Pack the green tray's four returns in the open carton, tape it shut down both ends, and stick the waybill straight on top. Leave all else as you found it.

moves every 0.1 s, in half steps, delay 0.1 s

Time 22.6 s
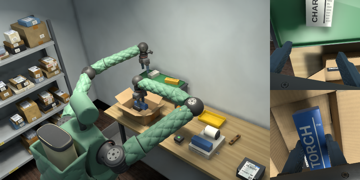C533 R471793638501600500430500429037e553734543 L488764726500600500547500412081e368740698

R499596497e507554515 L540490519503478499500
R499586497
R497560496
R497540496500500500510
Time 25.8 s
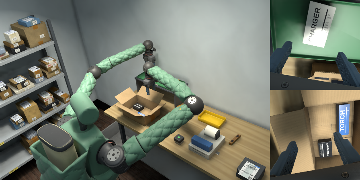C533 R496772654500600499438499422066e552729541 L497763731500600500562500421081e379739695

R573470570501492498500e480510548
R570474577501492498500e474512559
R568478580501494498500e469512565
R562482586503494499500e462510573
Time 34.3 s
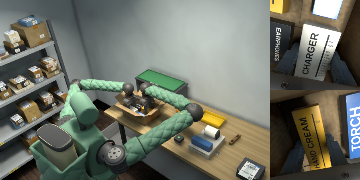C533 R483818652500600500430500428039e554749548 L450818659500600500430500429054e333769704

hold
R499498497
hold
hold
hold
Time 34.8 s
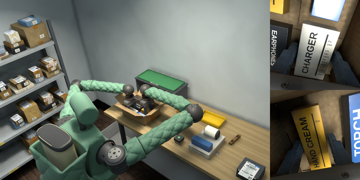C533 R483820652501600500430500428047e554751549 L450820658500600499430500429062e333771704

hold
L501498498
R500498500 L502498501
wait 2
L499498497
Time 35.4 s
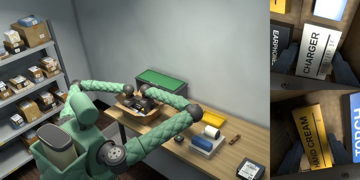C533 R483820652501600500430500428047e554751549 L450820659500600499430500429062e333771704

Le504500500
hold
hold
L501454498
R501492498 L501410498500498500500
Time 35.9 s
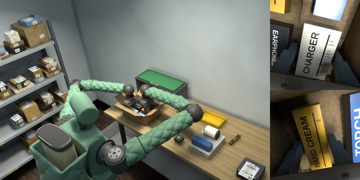C533 R483820652501600500430500428047e554751549 L450821659500600499430500429062e333771704

R502462496 L500392500501496498500e505456498
R500430496 L497398505501492498500e502454496
R499410497 L493406517499482497500
R500412496501500503460e494464494 L489418528500474496500
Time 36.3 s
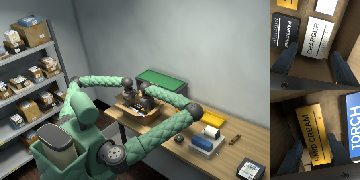C533 R483813652501600500430500428047e554747548 L450801660501600500432501427062e333761704

R504414489503500504460 L487434532501468494500
R508418477506500506460 L486446526501464494540
R512424466508500507478 L485462519501462494540
R516428459510500510500 L485472515501464494540
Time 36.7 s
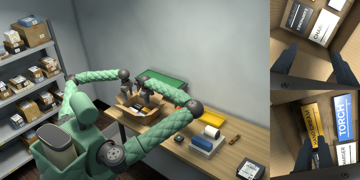C533 R484796650498600502430500428001e554739543 L447787666505600500450503414063e327756703

R522442455511500513500 L485480510499464493526
R530456453513500514500 L486486508499464493500
R540470449515500515500 L485490507499462493500
R545482447516500516500e532536408 L485492506501464494500e480496496
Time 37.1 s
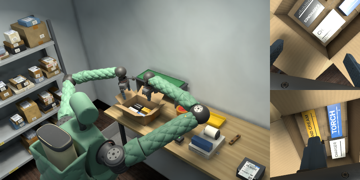C533 R489784641490599510430500428000e560739528 L444783669510600502475505403110e321755702

R552494446515500518500e531542403 L485492503501464494500
R556498444517500519500 L483494502501464494500
R558500445517500519500 L483496502499464493500
R559500443519500520500 L485498503499464493500
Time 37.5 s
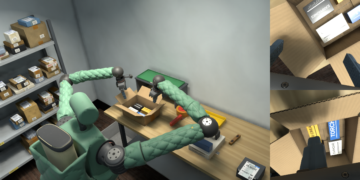C533 R499782631478595522430501429000e566747507 L441782670513599506502506400110e315754700

R558500445519500520500 L483498502499464493500
R555500446517500519500e506546398 L483498502500464496500
R548504451515500518500 L482498504500464496500
R537510461513500514500 L482500504501464494500
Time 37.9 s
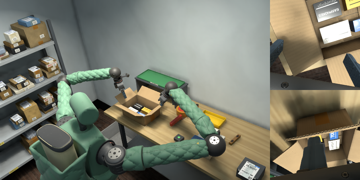C533 R511782619465587534430500429000e569758483 L437782671516598509528505404110e310755699

R511528488509500509500 L482500504499464493500
R485540515 L482500504499464493500
R471552528 L483504506499466493500e487498495
R465546531 L484508505501468494500e489498496
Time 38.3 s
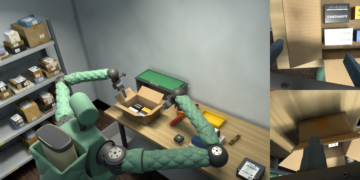C533 R515788616459582540430500429000e569764474 L434782672518597514553503415110e306755698

R460512535 L489514503501472494500
R455478541 L495526504500476496500
R453454545e502474567 L503552506499486497500
R451452544 L515564506
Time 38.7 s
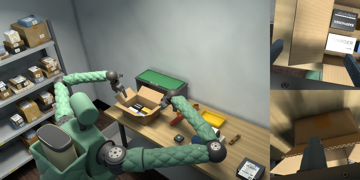C533 R507792624459582540430500429000e570765484 L432786673518597518569500428110e303756697

R449462547 L525528496502498496500
R448478549 L533478482505500496500
R445498550 L537452470507500495500
R447516546e493498571 L539454462505502496500
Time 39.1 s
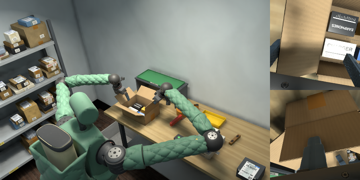C533 R497785634460582540430500429000e569759498 L437792673520596520572500430110e307758699

R452536542 L541462459505502496500
R460548535 L542470457505500496500
R473564524 L544480453506500494500e561478509
R483570514 L546490450506500494500
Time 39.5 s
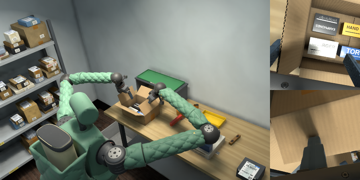C533 R487791643459582540430500429000e568759511 L445785666523595523571500430110e318753701

R495548502 L546502450506500494500
R502520496 L544510453506500494500
R502504496 L539520458506500494500
L536530460506500494500
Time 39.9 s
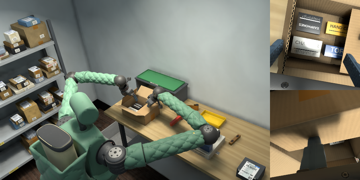C533 R484801646459582540430500429000e567764513 L454785656526593527571500430110e331750702

L530542466506502494500
R503494499 L523550474506502494500e537522504
R514466517496500495500 L517558482507500492500
R525436537491500491500 L508554489504500493500
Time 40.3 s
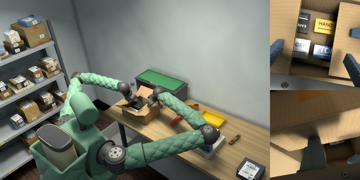C533 R485801646459582540430500429000e567764514 L461794650530590531571501430110e341752703

R531426551489500487500e481446560 L502536492500500496500
R534432558489500487500 L499516497
R538446564489500487500 L499502497
R546462571489500487500 L499500497500500500500
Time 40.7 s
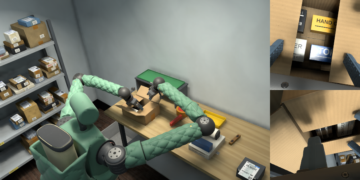C533 R491788656465587534430500429000e564753524 L462801648533588534571500430110e343756704

R550476575488500489500
R553484582489500487500
R552490583491502488500e460478585
R549490577491502488500e458482584
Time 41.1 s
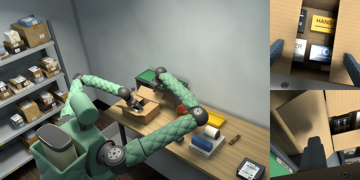C533 R501783672473593526430499428000e558748539 L462801648533588534571500430110e343756704

R533492548e472494555
hold
R504496497
R500494496501500498500
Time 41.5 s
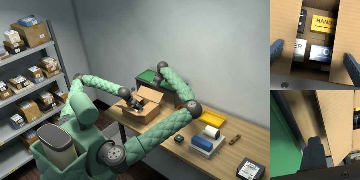C533 R508782683478595521430499429000e552744549 L462802648533588534571500430110e343756704

hold
R497502501
R489524508500498500500
R480548516500494500500
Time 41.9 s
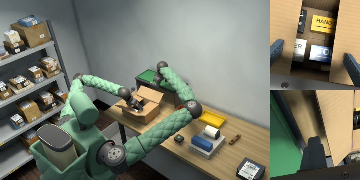C533 R508782683478595522430500429000e552744549 L462801648534588534571500430110e343756704

R473562520500494500500
R473554515502494501500
R467514498499496502500
R461474479498498504500
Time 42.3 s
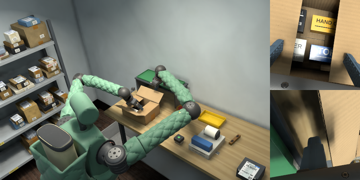C533 R503793687477595521433500426000e551750554 L462801648534588534571500430110e343756704

R460448464496500503500
R462452457496500503500
R458464452495500504500
R454474450495500504500e504492489
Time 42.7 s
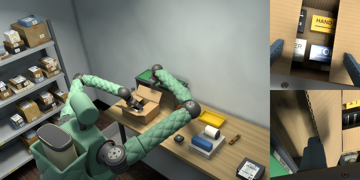C533 R495786681476595518433497426000e551746553 L462801648533588534571500430110e343756704

R452486446494500506500e506498489
R453498445494500506500e509508487
R455514445494500506500e509514487
R455528448494500506500
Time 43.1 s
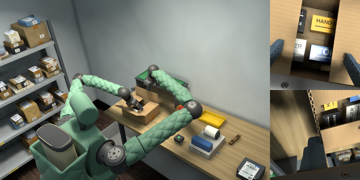C533 R486783671472595515433493426000e553744548 L462801648533588534571500430110e343756704

R463540455494500506500
R470552463493500505500 L498494495498500504500
R481562476493500505500 L493464476489498512500
R490564485494500506500 L486430456478496520500
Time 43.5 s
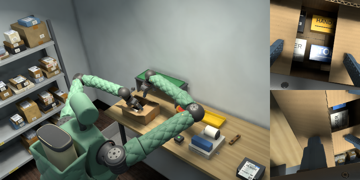C533 R478791662469594512434487426000e555748545 L462801648533588533571500430110e343756704

R497544494 L478416440473494524500e535452490
L472426430473496524500e533456490
L464442421476496523500
R503502499498500499500 L455462411477498522500
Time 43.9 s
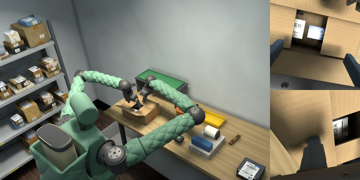C533 R476799660466594509434483427000e556753546 L458787637518597519574499432110e349746702

L448480403480500521500
L445494404481500517500
L459518425486500513500e522510501
L476546453491500509500e516526504
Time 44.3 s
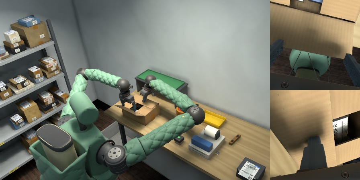C533 R476799660466594508434482427000e556753546 L448782618504600505574500433110e356742701

L490570481
L499576497
L511524513
L524468522502500496500
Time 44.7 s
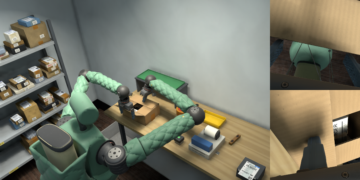C533 R476799660466594508434482427000e556753546 L445795613500600501574500433110e358749702

L533438532506500494500
L536442538509500491500
L543456546512500491500
L549468552513500489500e502488496
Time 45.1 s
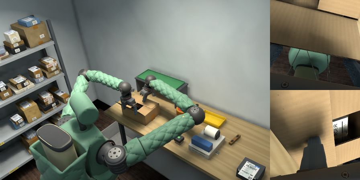C533 R476799660466594508434482427000e556753546 L451787620504600504574499433110e357745701

L552484556517500486500
L555498558520500484500
L552516556522500480500
L547532551526500478500
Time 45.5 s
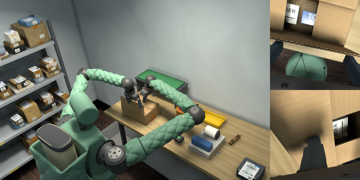C533 R476799661466594508434483427000e556753546 L462784631513598515575500433110e357743701

L537548541527500476500
L529552530526500478500
L520544518521490482500
L513528509516480488500e526508498
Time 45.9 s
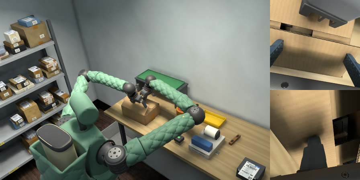C533 R476799661466594508434483427000e556753546 L470792641528591532575500433110e357748702

L511514506513470493500
L510508503509464496500
L508504502505462498500
L507504504505462498500e550492488
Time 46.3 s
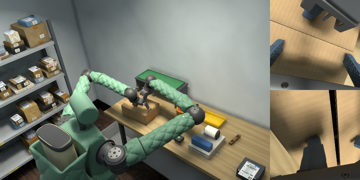C533 R476799661466594508434483427000e556753546 L473796643527585545586500449110e364748701

L507502504507460499500e550470484
L506502501507460499500e548452479
L506502501505462498500e544444474
L504504500503466499500e537446475
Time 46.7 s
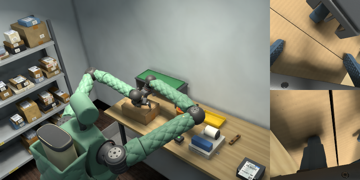C533 R476799661466594508434483427000e556753546 L474797644515583554596500473110e374741697

L503510499503476499500e528462481
L501518498501488498500e517482489
L499516497
L497508496498498499500
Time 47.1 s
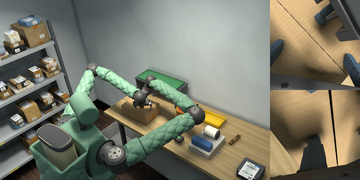C533 R476799661466594508434483427000e556753546 L475799644505581558600500491110e379731693

hold
hold
R522462510
R546428521
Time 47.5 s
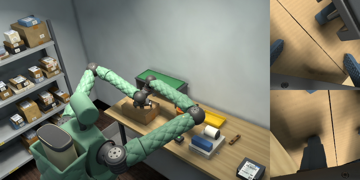C533 R477799661466594508434482427000e556753546 L475799644505581558600500491110e379730693

R552424513504508500500
R549442497505516498500e508478473
R545464481509522496500e515482456 L500506496
R540474472512528495500e520488443
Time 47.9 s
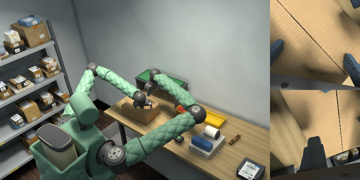C533 R487786662468594513429485432000e557748542 L475799644505581558600500491110e379730693

R539488462512532495500e523494433
R539494458514536496500
R537498457514536496500
R537500457513536498500
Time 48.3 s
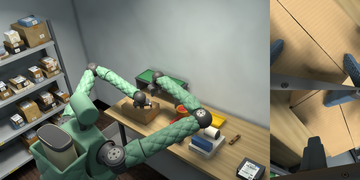C533 R496784655476593529414493450000e561744527 L475799644505581558600500491110e379730693

R536498458511536497500
R539498458512536495500
R538498459514536496500
R538498459514536496500
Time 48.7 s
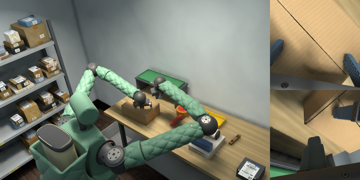C533 R504784646488590542404499474000e565743511 L475799644505581558600500491110e379730693

R539498458512536495500e506498444
R538496459512536495500e505496446
R538496459514538496500e503500449
R538498459514538496500
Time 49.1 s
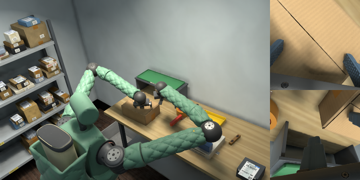C533 R513784637503585552400503500000e566742497 L475799644505581558600500491110e379730693

R537500461512536495500
R539502462512536495500
R538506464512536495500
R540510465512536495540
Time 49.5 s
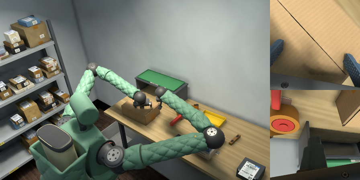C533 R521785629520580557404505527000e567744487 L475799644505581558600500492110e379730693

R538516468512536495540e503514479
R539524471515538494540e502514483
R538534477515538494531
R539548483512536495500
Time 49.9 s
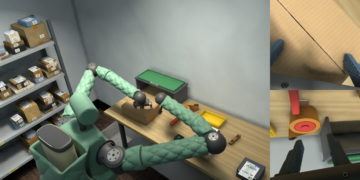C533 R530789623538573557415504552052e567746480 L475799644505581558600500492110e379730693

R539558487512536495500
R537560491512534495500
R521536495508522498500
R505512498
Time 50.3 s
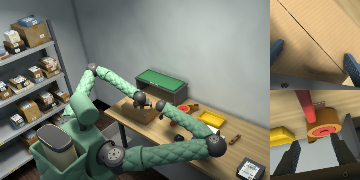C533 R538801620553567551430500572056e568753481 L475799644505581558600500492110e379730693

R498498499
hold
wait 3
R496498503
hold
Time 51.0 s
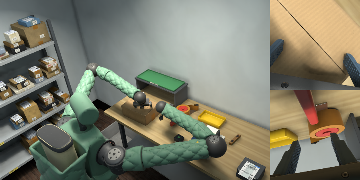C533 R539802620554567551432500573056e569755482 L475799644505581558600500492110e379730693

hold
R497496501
hold
R497514501503500495494e502508508
R498548499512500486500e504532509
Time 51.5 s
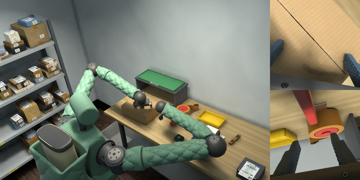C533 R538802621554567551432500573056e569755483 L475799644505581558600500492110e379730693

R498572499517498482500e506550506
R496576498516498484500e506554506
R497562501511498488500
R497544501
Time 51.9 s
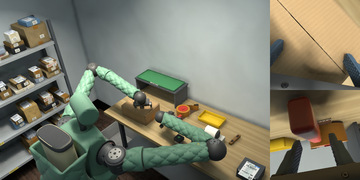C533 R539817620561555558431500572050e569762483 L475799644505581558600500492110e379731693

R497530501
hold
hold
R498498499500500500460
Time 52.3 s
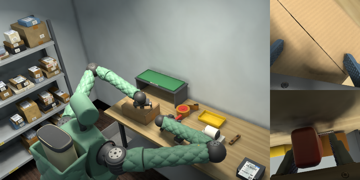C533 R538822621561553559431500572050e570767484 L475799644505581558600500492110e379731693

R498498499500500500460
R498498499500500500460
R498498499501500498468
hold
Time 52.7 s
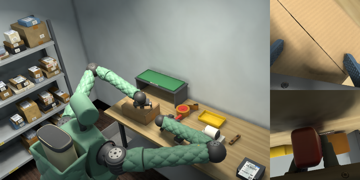C533 R538822620561554558431500572022e570767484 L475799644505581558600500492110e379731693

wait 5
R497494501
R497484501
R497470501e499484506
R499454502
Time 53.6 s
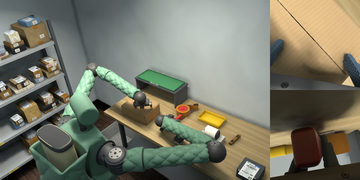C533 R538822620561554558431500572022e570767484 L475799644505581558600500492110e379731693

R497442501
R496438498
R498438499505500496500
R497460501e498488504
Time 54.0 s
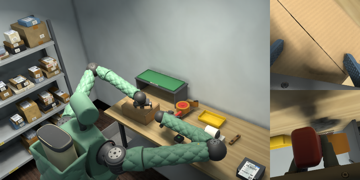C533 R538812620561554558431501572022e569762483 L475799644505581558600500492110e379730693

R497480501e498494508
hold
hold
R481458485493500508500
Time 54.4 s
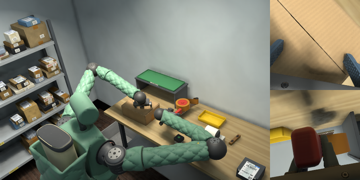C533 R538807620561553558431501572022e569759482 L475799644505581558600500492110e379730693

R462420470484498516500e491452491
R453398465482498520500e491436484
R453398465482498520500
R455400471481498522500
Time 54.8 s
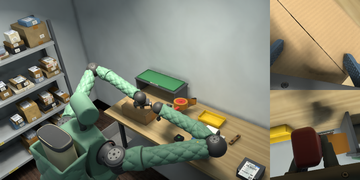C533 R533795615554566552430501571022e568751480 L475799644505581558600500492110e379730693

R453404477480498521500
R453410490480498521500e489448528
R452414504479498522500e489448542
R453422515480498523500e487452552
